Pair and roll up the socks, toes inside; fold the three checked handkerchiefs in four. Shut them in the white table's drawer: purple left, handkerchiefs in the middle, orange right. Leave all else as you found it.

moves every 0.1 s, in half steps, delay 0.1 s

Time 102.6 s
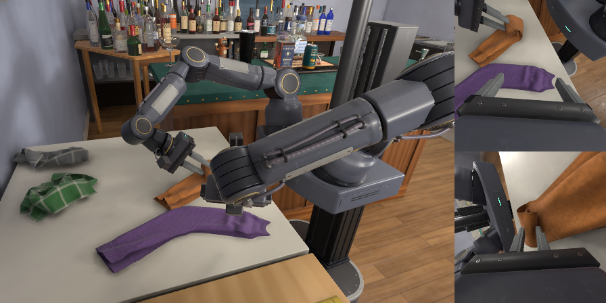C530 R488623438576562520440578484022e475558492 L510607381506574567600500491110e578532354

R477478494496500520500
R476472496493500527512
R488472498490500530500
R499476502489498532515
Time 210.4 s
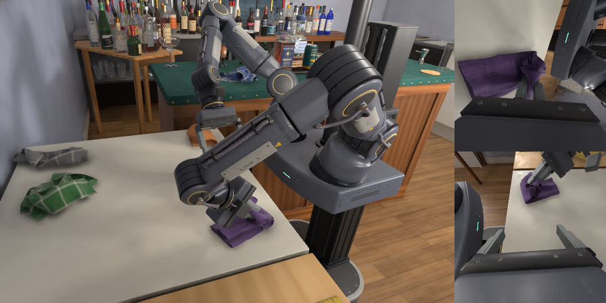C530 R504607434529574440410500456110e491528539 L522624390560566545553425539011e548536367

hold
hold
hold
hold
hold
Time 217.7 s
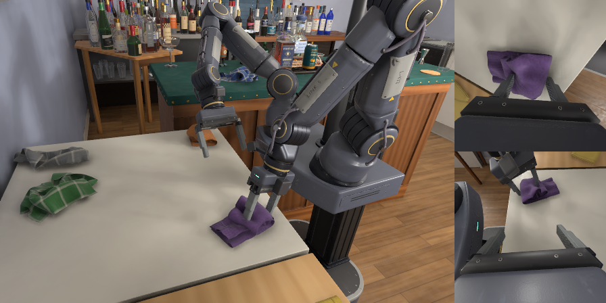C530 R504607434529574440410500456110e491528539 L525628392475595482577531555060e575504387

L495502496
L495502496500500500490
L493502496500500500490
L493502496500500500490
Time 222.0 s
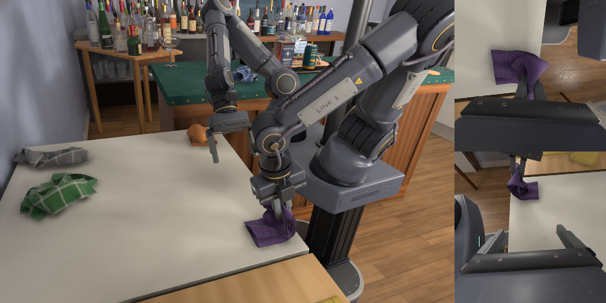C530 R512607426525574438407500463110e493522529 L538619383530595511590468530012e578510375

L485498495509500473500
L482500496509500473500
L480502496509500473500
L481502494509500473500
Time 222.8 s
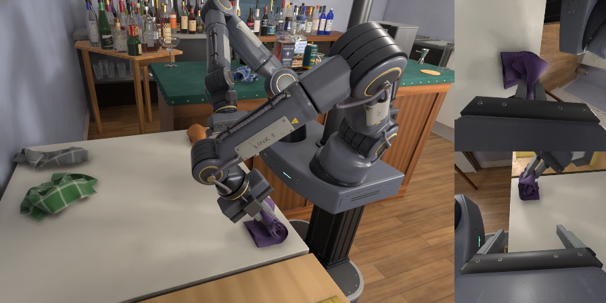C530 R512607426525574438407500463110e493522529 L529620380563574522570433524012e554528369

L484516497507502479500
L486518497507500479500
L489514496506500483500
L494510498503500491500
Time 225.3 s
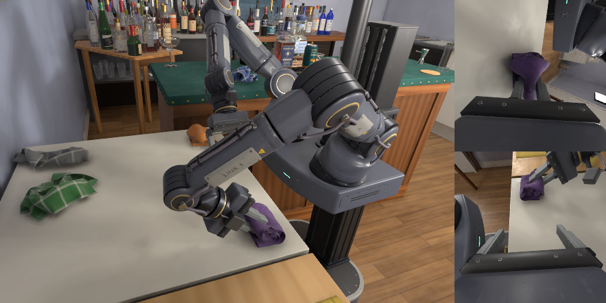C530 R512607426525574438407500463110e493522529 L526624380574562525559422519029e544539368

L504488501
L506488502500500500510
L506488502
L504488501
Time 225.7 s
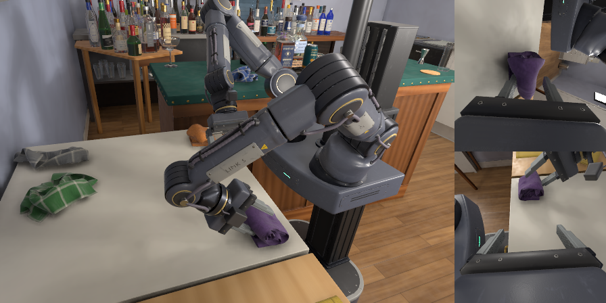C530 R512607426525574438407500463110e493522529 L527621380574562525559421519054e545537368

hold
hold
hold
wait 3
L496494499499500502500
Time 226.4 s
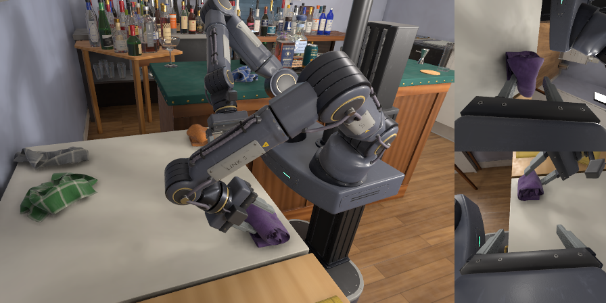C530 R512607426525574438407500463110e493522529 L527620380574562525559421519054e546536368

L491490497499500504503
L485486493497500508500
L482482492497500509500
L482476492493498515500
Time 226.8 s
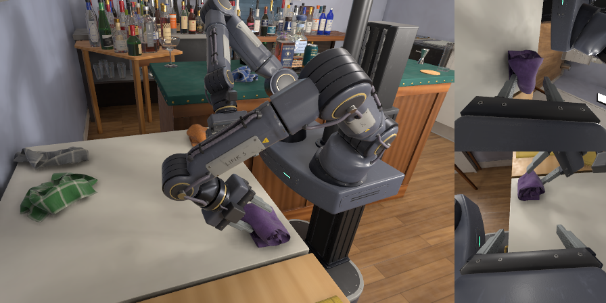C530 R512607426525574438407500463110e493522529 L523618378571566524562425521057e546535369

L482470492491494520500
L483466494492492525500
L483466494491492527500
L481470494489488526500
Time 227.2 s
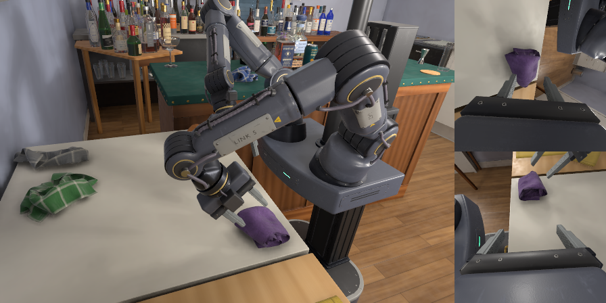C530 R512607426525574438407500463110e493522529 L519611376558578523573438529057e553526370

L479474493489482526500
L478478490492478525500
L476478490493476521497
L476480490496476520500
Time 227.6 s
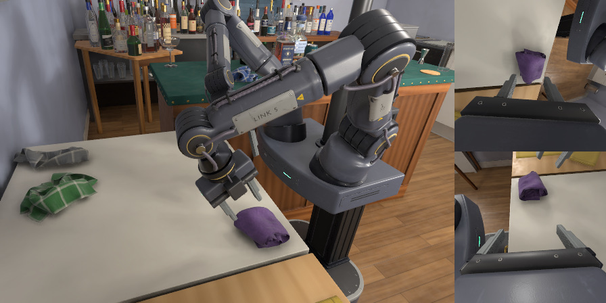C530 R512607426525574438407500463110e493522529 L514606374539589525577454544057e561520372

L474482489495474521496
L473484487493474521500
L469486485493476521500
L468488487493476521500
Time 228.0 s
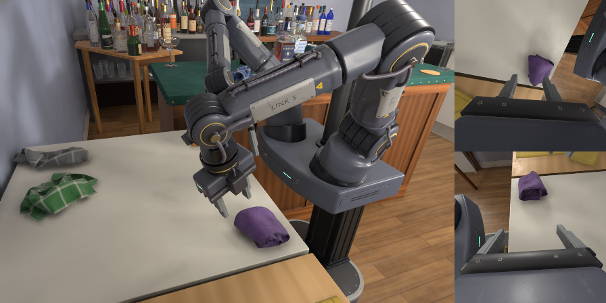C530 R512607426525574438407500463110e493522529 L508603371520594526573468560053e566517372

L467488485493474521497
L467490485493474521500
L465492484493476521500
L472494489494482517500
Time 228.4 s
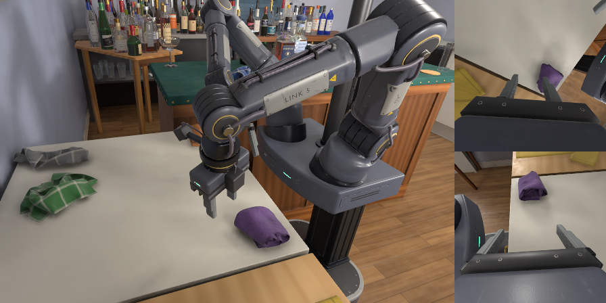C530 R512607426525574438407500463110e493522529 L500601368501597523564482574050e570515373

L480498491496486511500
L491498497
hold
L499498502
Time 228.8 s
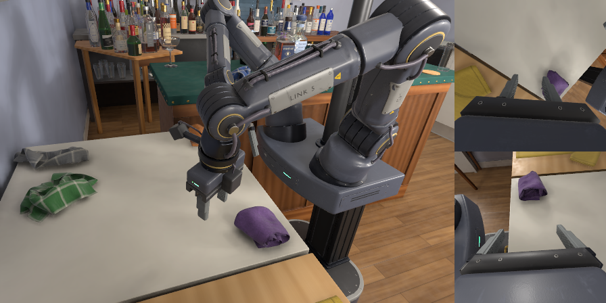C530 R512607426525574438407500463110e493522529 L497601367495598521560486579050e571514373

hold
R499498504500500500497 L501498503499500502500
R484496516500508500500 L497498501501496504500
R465492530502516501491 L489498503501490504497
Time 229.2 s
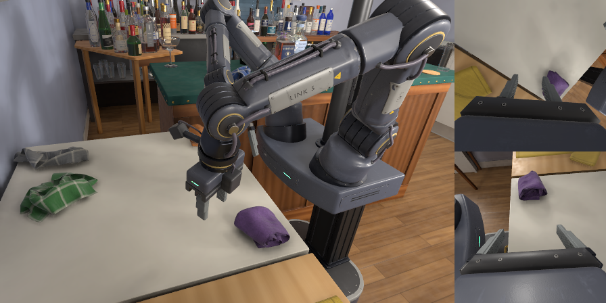C530 R510607428523574437406500465107e494522531 L497601367493597521560487579050e571514373

R444488542502526501500 L479500506498486506500
R428486550502532501493 L472500509497482509500
R423488552503532499500 L470500513498480512500
R420488551503534499494 L467500516498480512497
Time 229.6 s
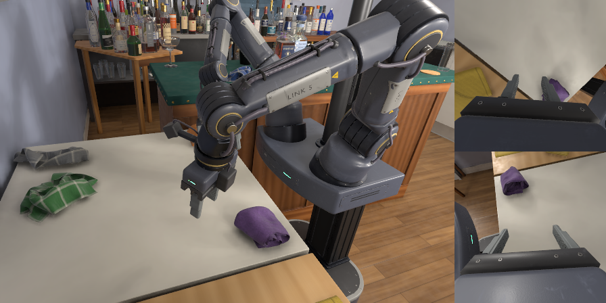C530 R496605438510576435401501486094e502518541 L491601368484597519550491586047e570513374

R421490545502534501500 L464502520499482510500
R420490545504534501494 L461502523499480510500
R421492541504536501500 L458502526499480510500
R420492538504536501493 L457502528499480510497
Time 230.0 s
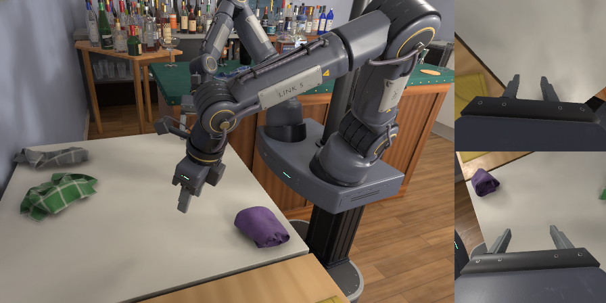C530 R478603447493577437401501512082e508514544 L482602373475596515537495593044e567513377

R421492533502534501500 L456504530499482510500
R420494530502534501494 L456504532498482512500
R419496528504534499500 L453504533498480512500
R418496523504534501496 L451504534499480510496
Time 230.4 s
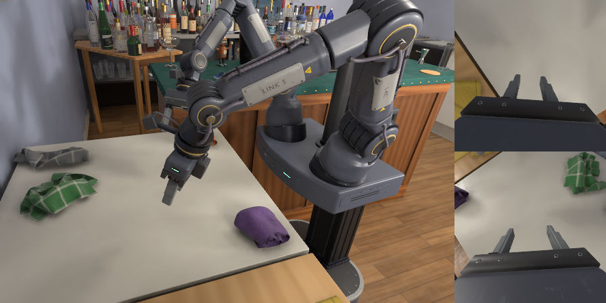C530 R461602454477578442407501537069e510512541 L472603380466593509524499597041e562513380

R415498520501530503500 L444508540499482510500
R410500518499528502496 L437512549499482510500
R406500517497526501500 L432516557501482511500
R410500512497524501497 L432518559501482511496
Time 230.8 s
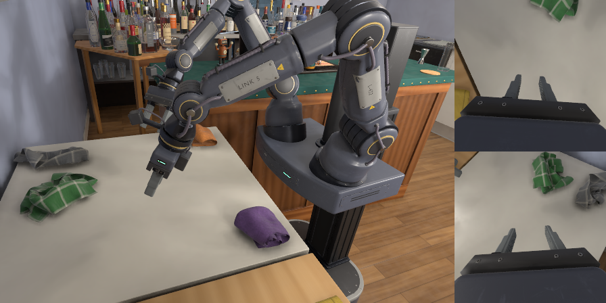C530 R441602458465578448417500556061e506513536 L458606390458591504510500600037e552515388

R415500507499524502500 L433520560499482510500
R418502504499522502496 L430522563499484510500
R423502502499520502500 L435524561501486509500
R422502499499520502497 L434524564501486509500
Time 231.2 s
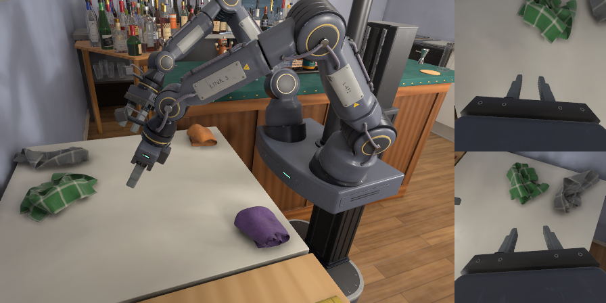C530 R422603459457578454427500569054e499517529 L443611403452588498498500600033e539519400

R428502495499520502500 L435524562499486508500
R432504494499518502500 L437522563499486508497e448542561
R447504495499514502500 L452518549500490506500e459536545
R463500496499510502500 L468512533501494504500
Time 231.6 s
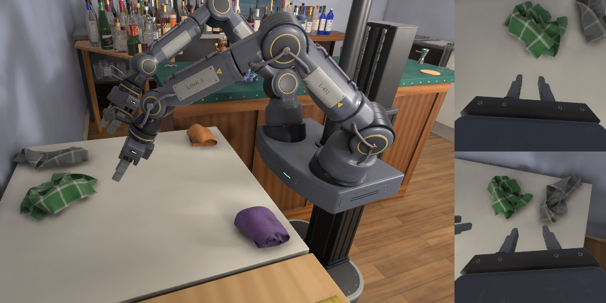C530 R408604458451577460437500577051e493521522 L430616416448585494488500599033e529527413

R484498497499506502500 L487504515
R498498499 L498500506
hold
hold
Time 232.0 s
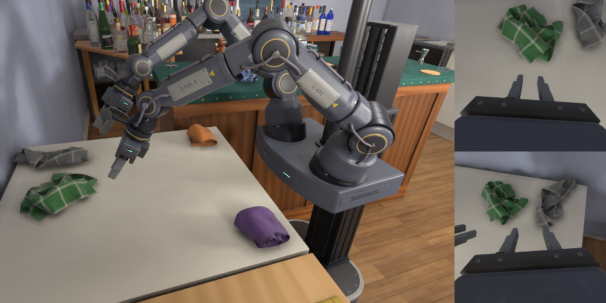C530 R405604458449577461439500579051e492521520 L428617418448585493487500599030e527529415

hold
hold
R503498499
hold
R503498497 L503498499
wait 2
L503498499
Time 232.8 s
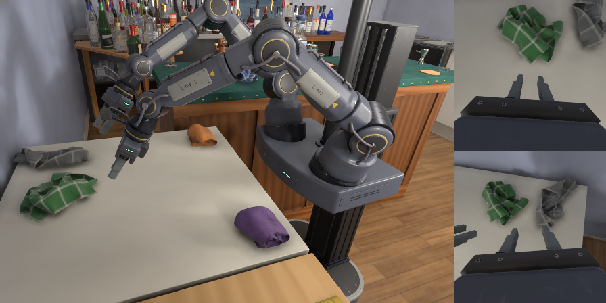C530 R405604457449577461439500579051e492521520 L428617418448585493487500599030e527528415

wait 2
L494504498
L483510494
L473516493500498500500
L466518493
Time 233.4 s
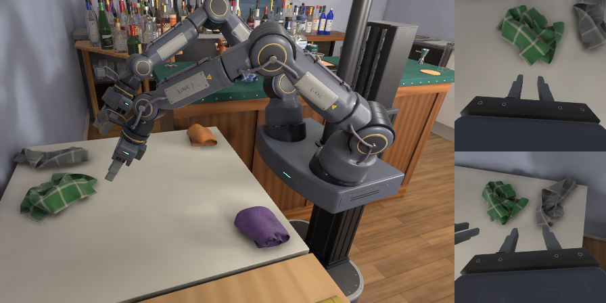C530 R405604457449577461439500579051e492521520 L425619417448585493487500599030e525531414

L463522492
L461522491
L460522493
L463520492
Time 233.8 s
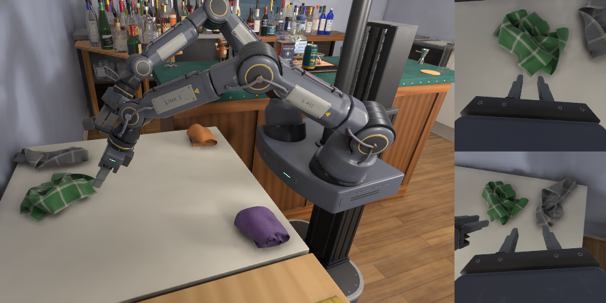C530 R405604457449577461439500579051e492521520 L415624415448585493486500599030e518544414

L473516493
L483510494
L492504497
hold
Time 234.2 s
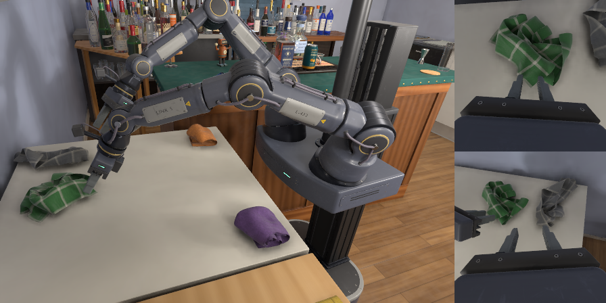C530 R405604457449577461439500579051e492521520 L410627414448585493486500599030e515551414

hold
hold
L503500499
L503504499
L502508501
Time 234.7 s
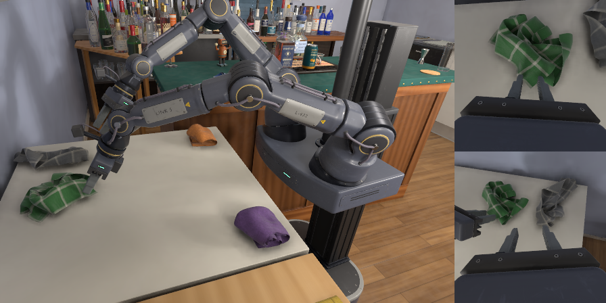C530 R405604457449577461439500579051e492521520 L410628414448585493486500599030e515551414

L502508501
L503510499
L503510499
L503508499
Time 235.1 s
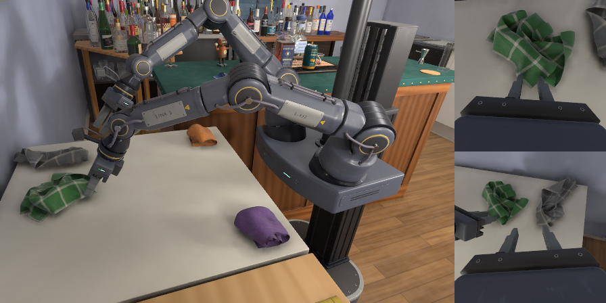C530 R405604457449577461439500579051e492521520 L410630414448585493486500599030e515552414

L503504499
hold
hold
L503502499500500500492
hold
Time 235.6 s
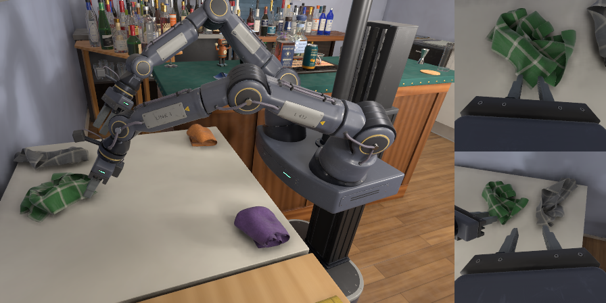C530 R405604457449577461439500579051e492521520 L410631414447585493486500599030e515553414

hold
hold
L504502499500500500495
hold
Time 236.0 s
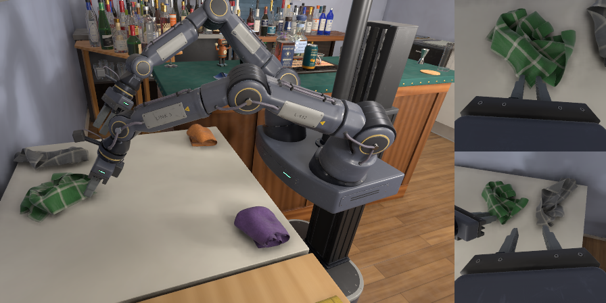C530 R405604457449577461439500579051e492521520 L410631414447584493486500599017e515553414

hold
hold
L504502499501500498493
hold
hold
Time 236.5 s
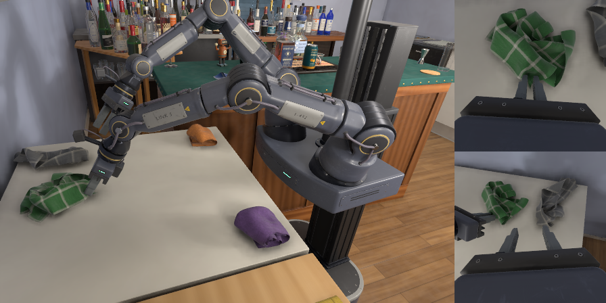C530 R405604457449577461439500579051e492521520 L410631414447585493486499599010e515553414

L503502499498500499500
L503502499498500499497
L504502499500500500497
hold
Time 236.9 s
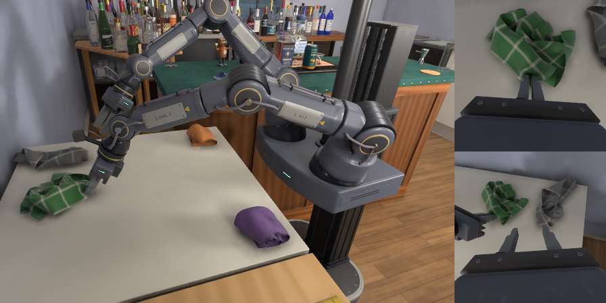C530 R405604457449577461439500579051e492521520 L410631414447585493486500599005e515553415

hold
hold
L504502499500500500495
hold
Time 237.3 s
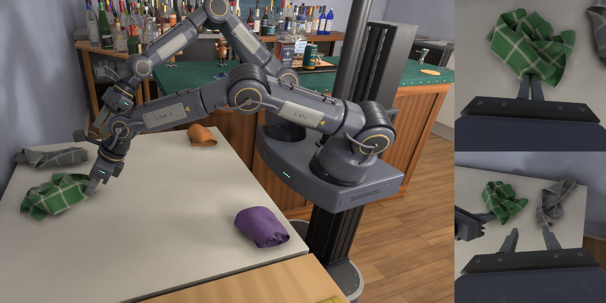C530 R405604457449577461439500579051e492521520 L410630414447584493486500599000e515553414

hold
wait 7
L507494498
L511484499
L515472499
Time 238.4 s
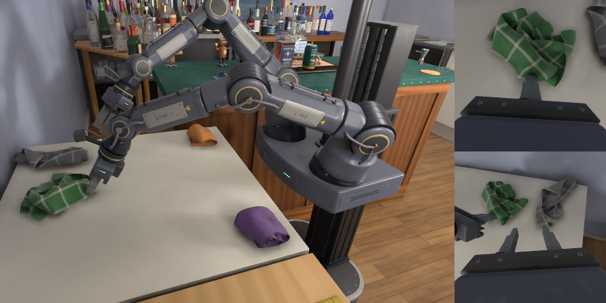C530 R405604457449577461439500579051e492521520 L411629414447585493486500599000e515551414

L520466498
L524466498
L530468498501500498500
L542468495499504496500
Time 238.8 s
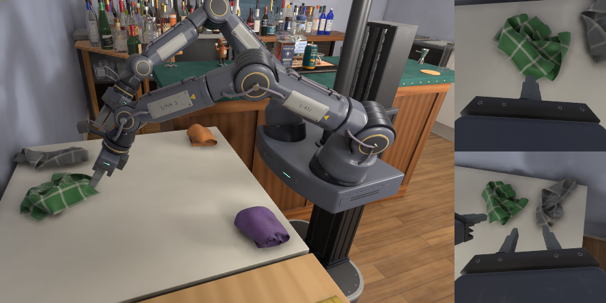C530 R405604457449577461439500579051e492521520 L416623414447585493486500599000e519542413

L551466492501508492500
L558470490501510490500
L561474487501508492500
L565476488501508492500
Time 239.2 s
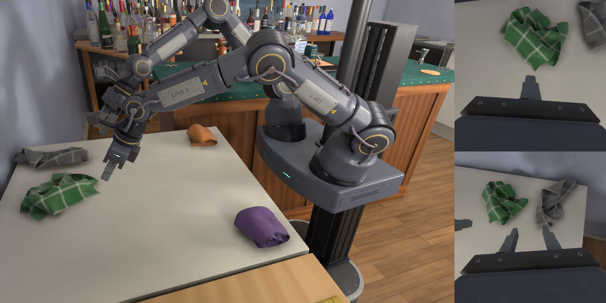C530 R405604457449577461439500579051e492521520 L427616412452588496493500600000e526531408

L565478488501508492500
L565482488501508492500
L565486488501506492500
L568488487501508490500
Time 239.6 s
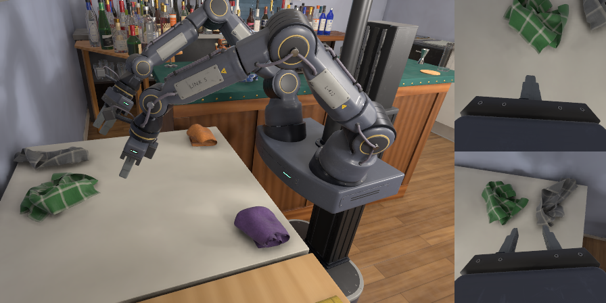C530 R405604457449577461439500579051e492521520 L441613409457590499498500600000e535522403

L568490487499508489500
L568494487499508489500
L567494489499508489500
L570494488500506487500
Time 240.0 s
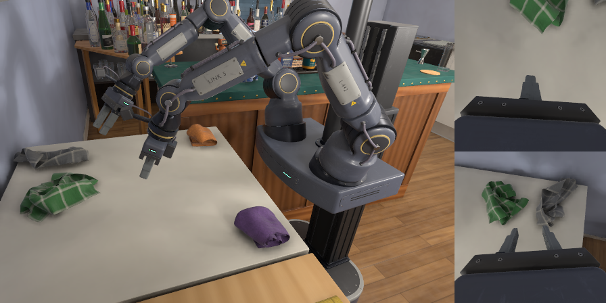C530 R405604457449577461439500579051e492522520 L455611407464593501504500600000e543516399

L570496488500506487500
L570498488500506487500
L568498487498508487500
L552498490499506489500
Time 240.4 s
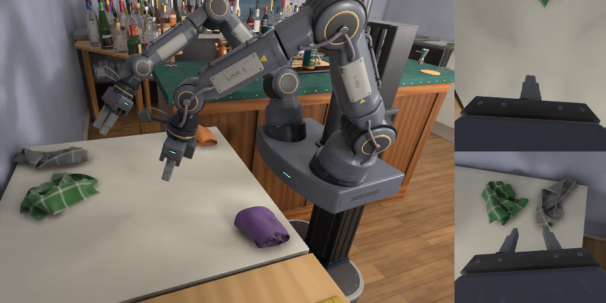C530 R405604457449577461439500579051e492522520 L470611404473596502509500600000e551511395

L536498493500504494500
L520498496
hold
L502500501
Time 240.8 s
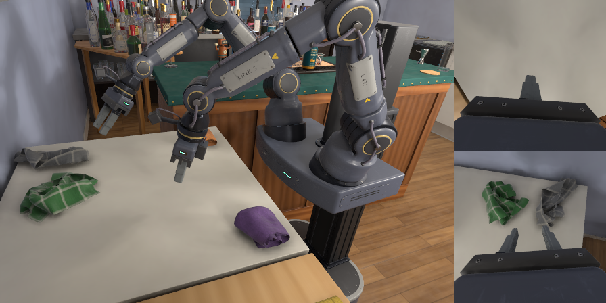C530 R405604457449577461439500579051e492522520 L474610403476597503511500599000e554510394

L502500501
L500500500500500500510
L484498503499498502506
L461498508500498506509
L441500514501496509500
